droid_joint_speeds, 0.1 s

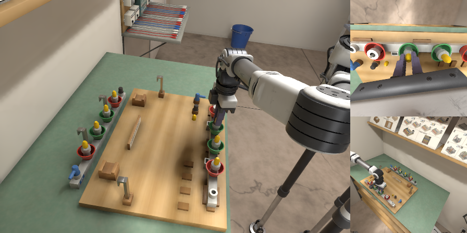R joints -63 104 95 142 85 76 87, 539 -38 110, 1 0 -100, -25 97 0, 15. Torso joints 652. Base. Camera 638 628 652, 5 -77 -64, -99 -14 9

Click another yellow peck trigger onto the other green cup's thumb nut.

[0.09, 0.02, 0.06, -0.03, 0.02, 0.03, -0.06, 0.73, 0.000, 0.000, 0.000, 0.00]
